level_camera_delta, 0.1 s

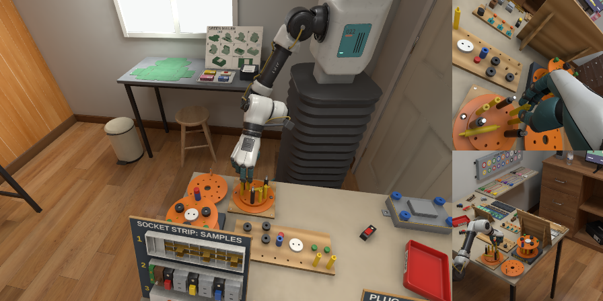R 53 555 511, -2 100 -1, -36 -1 -93, 3, tips 15 37 124, 23 56 126, 6 55 125, -10 43 56, -22 41 51. Base. Camera 685, -2 65 76, 100 4 0

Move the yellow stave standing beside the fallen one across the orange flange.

R496505495500518498497t500507498i499495498m500497499r500499501l500500500 B500500500
